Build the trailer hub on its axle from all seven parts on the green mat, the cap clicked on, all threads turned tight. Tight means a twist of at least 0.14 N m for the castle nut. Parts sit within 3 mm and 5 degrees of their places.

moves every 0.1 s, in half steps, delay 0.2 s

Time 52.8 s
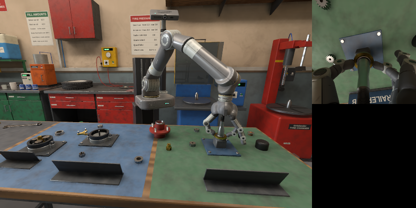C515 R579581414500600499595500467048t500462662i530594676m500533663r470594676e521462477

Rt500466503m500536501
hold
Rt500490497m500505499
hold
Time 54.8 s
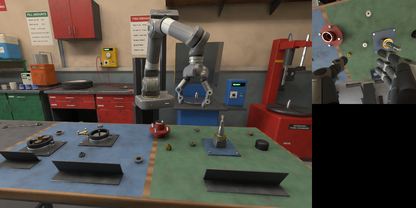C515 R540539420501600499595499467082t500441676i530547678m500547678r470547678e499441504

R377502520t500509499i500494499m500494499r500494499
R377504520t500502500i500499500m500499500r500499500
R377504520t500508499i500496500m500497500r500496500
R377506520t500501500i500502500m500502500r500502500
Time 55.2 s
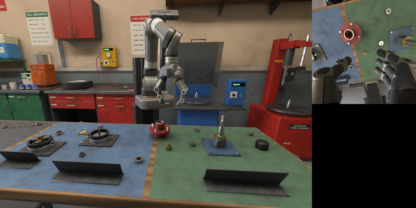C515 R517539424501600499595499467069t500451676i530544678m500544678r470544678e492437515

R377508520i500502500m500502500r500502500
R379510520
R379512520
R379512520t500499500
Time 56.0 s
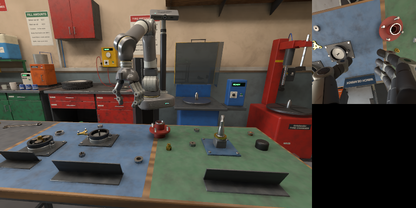C515 R459543434501600499595499467067t500454676i530544678m500544678r470544678e485436522

R379518520
R379520520
R379522520
R379524520
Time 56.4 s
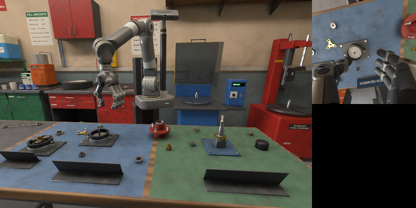C515 R432547439501600499595499467067t500454676i530544678m500544678r470544678e480437516

R381524520
R381526520
R383530520500500502500
R383534520
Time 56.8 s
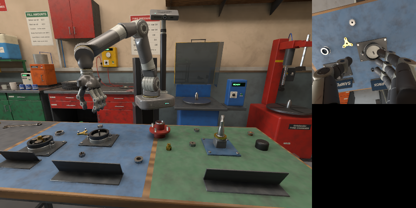C515 R408552443501600499595499467067t500454676i530544678m500544678r470544678e471441506

R383536518
R385540518
R389544517
R393552517
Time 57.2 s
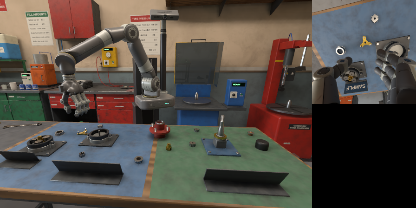C515 R379560448501600500595499467067t500454676i530544678m500544678r470544678e456449497

R401558516
R421562513
R444560507
R468548503
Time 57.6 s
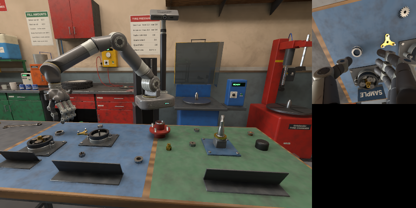C515 R356572452501600500595499468067t500454676i530544678m500544678r470544678e439462490

R486536499
R498520498
hold
hold
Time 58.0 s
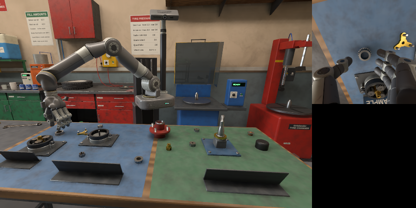C515 R349582453500600500595500467067t500454676i530544678m500544678r470544678e431470488

hold
hold
hold
R500516500
R500532500
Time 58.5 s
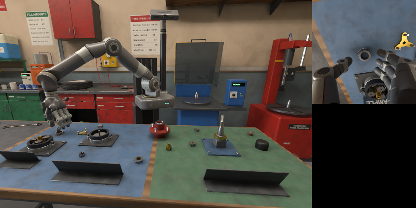C515 R349583452500600500595500467067t500454676i530544678m500544678r470544678e431470488

R500538500
R500534500
R502528500500500500500
R502520500
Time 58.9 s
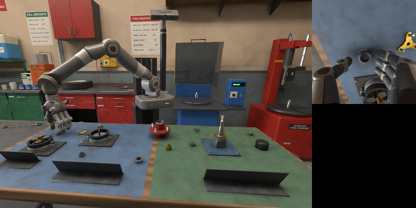C515 R349588452500600500595500467067t500454676i530544678m500544678r470544678e429472487

hold
R500502500
hold
hold
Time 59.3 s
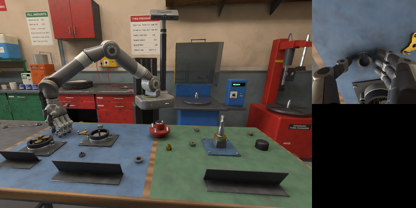C515 R350593452500600500595500467067t500454676i530544678m500544678r470544678e428474487

Rt500508500i500492500m500492500r500492500
Rt500512500i500488500m500488500r500488500
Rt500512500i500488500m500488500r500488500
Rt500512500i500488500m500488500r500488500
Rt500501500i500501500m500501500r500501500
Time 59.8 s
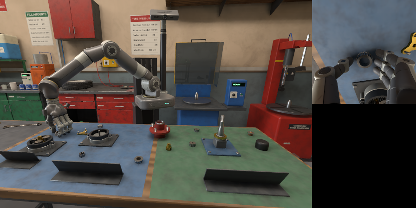C515 R349593452500600500595500467056t500459676i530539678m500538678r470539678e428474486

Rt500505498i500500499m500498499r500500499
Rt500512496i500498499m500494498r500498499
Rt500517494i500493498m500490497r500493498
R500494500t500514496
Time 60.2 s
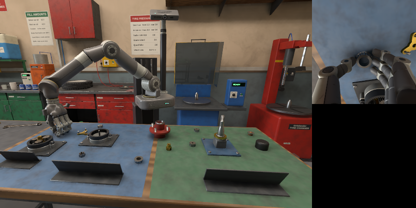C515 R349593452500600500595500467045t500465676i530532678m500534678r470532678e428474487

R500484500t500515496i500493499m500485497r500493499
R504466500m500482497
R510446499i500496500m500480496r500496500
R530428495t500512497i500496500m500478495r500496500
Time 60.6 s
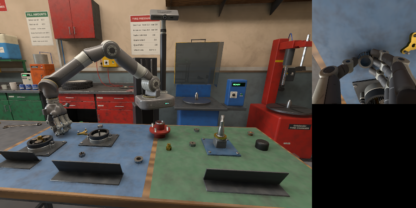C515 R349592452500600500595500467042t500472674i530525676m500537678r470525676e428473487

R555418491t500513497
R581416487m500478495
R599424484t500514496i500498500m500477495r500498500
R611436483
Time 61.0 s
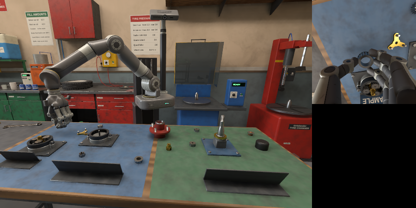C515 R354580452500600499595500467041t500472674i530521676m500537679r470521676e436464490

R615444482
R619450480t500515495i500498499m500476494r500498499
R621456480
R623462480
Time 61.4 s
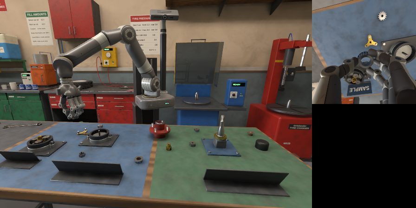C515 R379562448499600499595501468041t500472675i530519676m500537679r470519676e454450496

R625466479502498498500t500516495m500475493
R625468479
R625472479
R627474479
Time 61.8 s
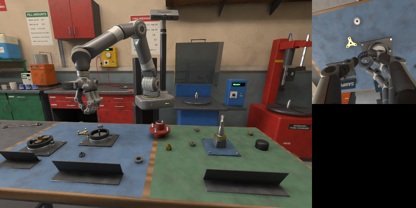C515 R406554443499600499595501468041t500473675i530518675m500536679r470517675e470441506

R627476479502498498500
R625478479
R625480479500498498500
R625482479
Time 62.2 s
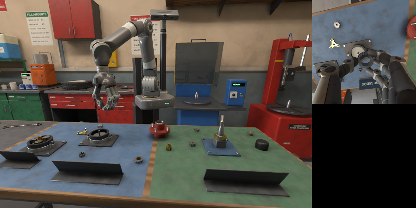C515 R434548438499600500595501469041t500473675i530518675m500537679r470517675e480437516

R625482479500498498500
R625484477
R627486477500498498500
R625486479
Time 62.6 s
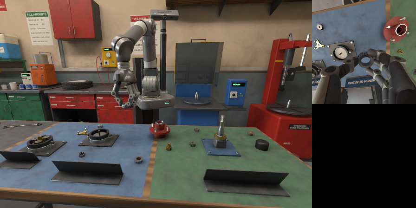C515 R458544434499600500595501470041t500473675i530518675m500537679r470517675e485436522

R625488479500498498500
R625490479
R627492477500498498500
R625494479
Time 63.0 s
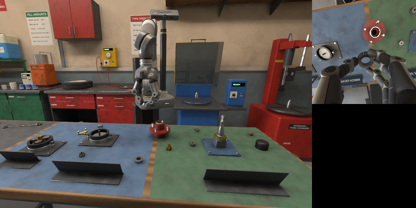C515 R490541429499600500596501471041t500473675i530518675m500537679r470517675e488436521

R625494479500498498500
R625494479
R627498479500498498500
R627500479
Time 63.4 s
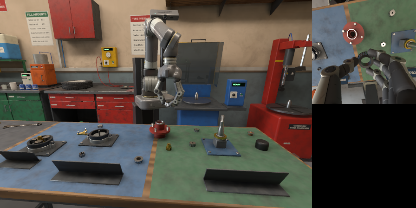C515 R518539424499600500596501472041t500473675i530518675m500537679r470517675e493437514

R625502479t500515495i500500501m500474492
R625504479500498498500
R623506480
R615512480
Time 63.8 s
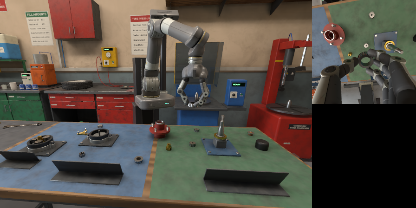C515 R546540420500600501596501473041t500473675i530518675m500537679r470517675e500442502

R597516484
R571518488
R544520492
R522518494
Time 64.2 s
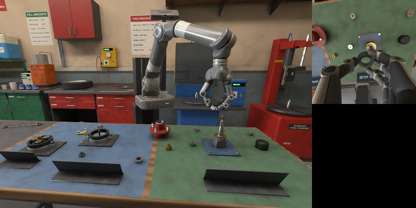C515 R569542416500600501596501474041t500473675i530518676m500536679r470517675e512449490

hold
hold
hold
hold
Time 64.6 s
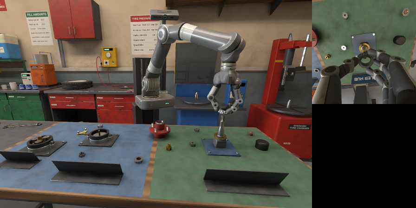C515 R578546414500600501596500474041t500473675i530518676m500536679r470517675e515453487

R498506500498500498500t500517495i500498499m500472492r500499500
R496514500497500494500t500518494i500497499m500472491r500498500
R496520500t500519494m500471491
R498530500
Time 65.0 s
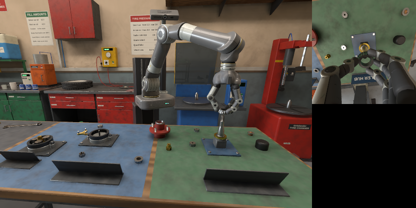C515 R577546414501600500596499474041t500473675i530518676m500536679r470517675e515452487

R500546500
R500558500t500517495i500499500m500473492
R498562500t500516495i500501500m500475493r500501500
R500558500t500515495m500476493
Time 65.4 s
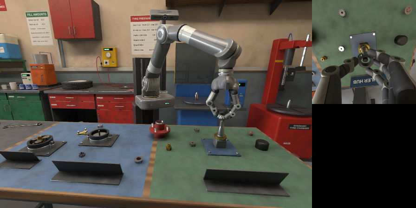C515 R577554414503600499596497474040t500473675i530517676m500536679r470516675e515453486

R500544500t500514496m500478494
R498532500t500513496m500476493
R498524500i500501501m500474493r500501501
R500524500
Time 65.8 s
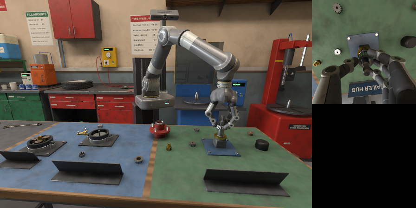C515 R577566414503600499596497474041t500473676i530518676m500536679r470517675e516456482

R500528500
R500538500t500516494i500499499m500481496
R500548500t500518494i500498499m500481497
R500550500t500520493i500497498m500479496r500498499
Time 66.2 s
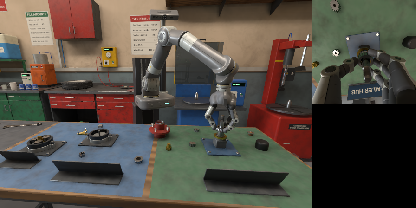C515 R577569414503600499596496474041t500472676i530519677m500536679r470518676e517457481

R500548500t500523492i500494498m500476495r500496498
R500544500t500525491i500493498m500475495r500495498
R500536500t500526490m500474494r500495498
hold
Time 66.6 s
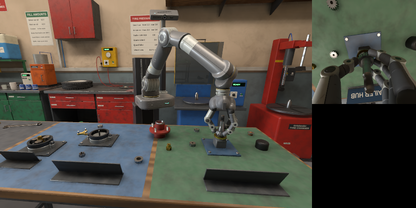C515 R577574414503600499596496474041t500473675i530519676m500537679r470517675e518458480

Ri500493497
Rt500526490i500492497m500473494
Rt500520493i500494498m500479496r500496499
Rt500507498i500498499m500493499r500499499
R502526500t500499500i500501500m500501500r500501500
Rt500498500i500502500m500502500r500502500
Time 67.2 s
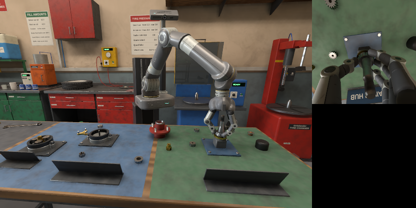C515 R577575414504600498596496474041t500473674i530519676m500537679r470516675e518458479

R500518500t500498500i500504501m500503500r500504501
R498496500t500498500i500506502m500503500r500505501
R500476500t500488500i500522502m500510499r500523502
R502440500t500481501i500530502m500513499r500531503
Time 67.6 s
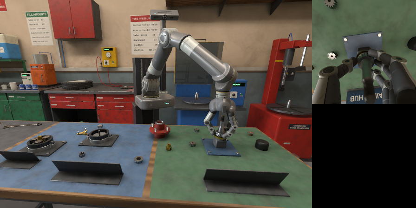C515 R577577414503600499596496474048t500469675i530520675m500540679r470517674e518459479

R500410502t500486501i500521501m500508499r500524502
R498392500i500508501m500500499r500510501
R494390501i500499500m500495500r500501500
R473400512m500494500
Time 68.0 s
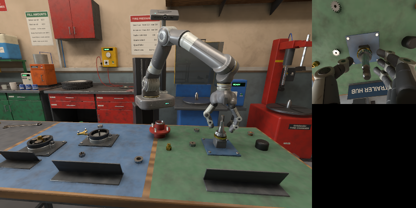C515 R577568414503600499596497474070t500457675i530543678m500551678r470541678e516455483

R446420525m500496500
R419462535
R401502541502498502500
R395526543
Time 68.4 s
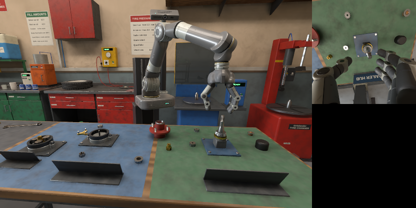C515 R571543417503600499596497474070t500453676i530546678m500546678r470546678e510448492

R397534545500498502500
R397540545500496504500
R399544543502496504500
R401546541502496502500
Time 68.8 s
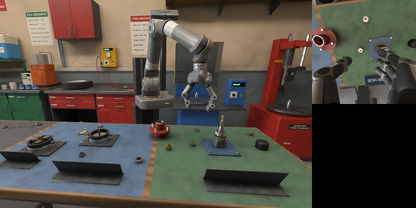C515 R549547426503600499597497475070t500453676i530546678m500546678r470546678e500440506

R401544543500496502500
R401542543500496504500
R405540540
R419534533502498502500
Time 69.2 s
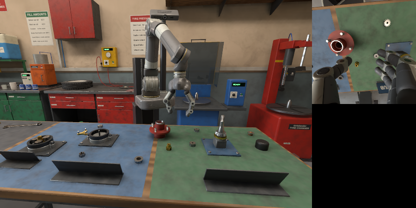C515 R526557436502600499598498478070t500453676i530546678m500546678r470546678e494437515

R432524530
R450514522
R465506515500500502500
R482502506
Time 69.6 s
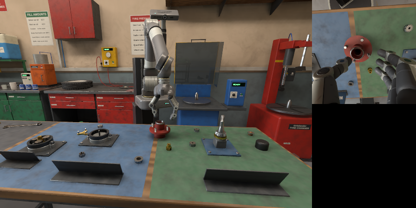C515 R509564443501600500598499480070t500453676i530546678m500546678r470546678e491436521

hold
hold
hold
R500518502
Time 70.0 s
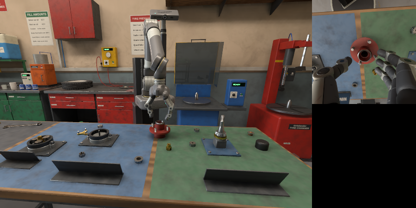C515 R503565446500600500598500480070t500453676i530546678m500546678r470546678e490436523

R500536502
R502544500
R502544500
R500534500
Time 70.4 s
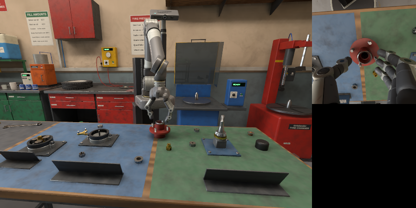C515 R503569446500600500598500480070t500453676i530546678m500546678r470546678e490436520

R500522500
R500512500
hold
hold
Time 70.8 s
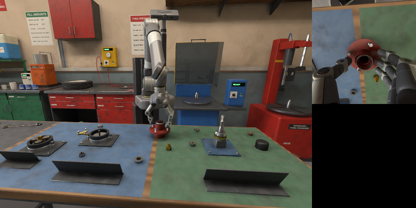C515 R503576446500600500598500480070t500453676i530546678m500546678r470546678e491437514

hold
Rt500508500i500492500m500492500r500492500
Rt500512500i500488500m500488500r500488500
Rt500512500i500488500m500488500r500488500
Rt500512500i500488500m500488500r500488500
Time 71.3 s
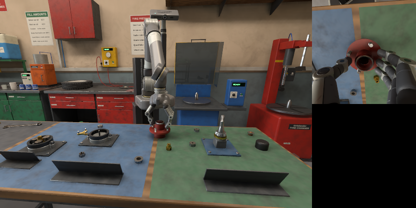C515 R503577446500600500598500480067t500454676i530544678m500544678r470545678e491437514

Rt500499500i500488500m500501500r500488500
Ri500488500r500488500
Rt500509497i500499499m500494498r500499499
Rt500527492i500494497m500484497r500494497
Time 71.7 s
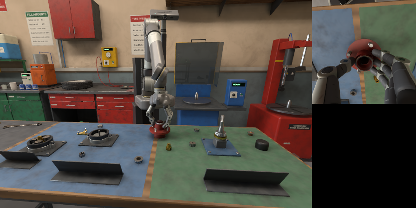C515 R503577446500600500598500480052t500463677i530531678m500537679r470531678e491437514

Rt500540484i500487494m500476494r500488494
Rt500542481i500484494m500473493r500485494
R502494500t500541481i500484494m500470492r500485495
R502484500t500541482i500485495
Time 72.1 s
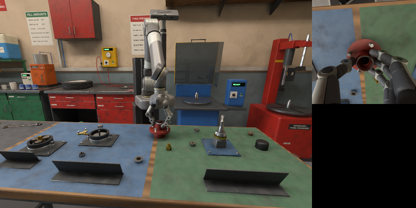C515 R503577446500600500598500480049t500466675i530523676m500538678r470523676e491437514

R506468499m500469491
R508450495t500539483m500468491
R517434491t500539482m500470492
R533410485
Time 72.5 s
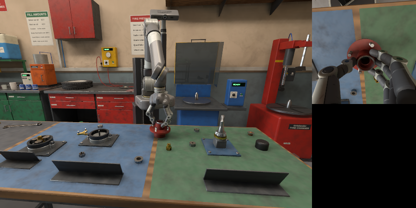C515 R503576446500600500598500480049t500468675i530524677m500540679r470523676e491437516

R552404477
R564410472
R574420470
R577424465
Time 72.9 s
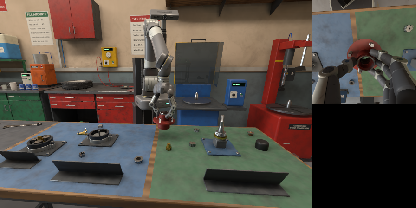C515 R510560443500600500598500480049t500468675i530524677m500540679r470524676e491436523

R581428465
R583434465
R587438464
R589442464
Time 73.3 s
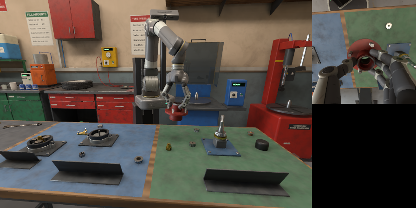C515 R527545436499600500598501480049t500468675i530524677m500540679r470524677e493436519

R589444462
R589448460
R591452460
R595456460
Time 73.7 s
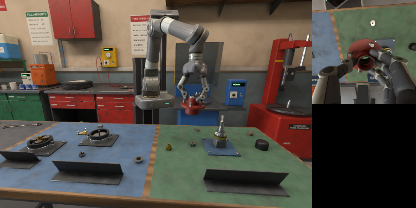C515 R547534427499600501598501480049t500469675i530524677m500540679r470524677e499439509

R591464462
R583476465
R564492472
R539506483
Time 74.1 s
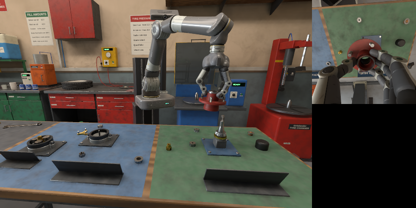C515 R565528420499600501598501480049t500469675i530524677m500541679r470524677e508446496

R517506492
R504496498
R498490500
hold
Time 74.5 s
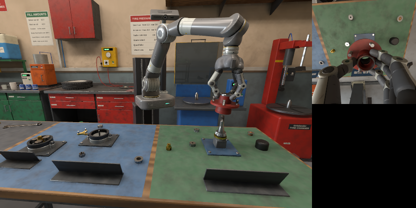C515 R578530414499600501598501480049t500469675i530524677m500541679r470524677e514451488

hold
hold
R498486502
R496486504
R496486504
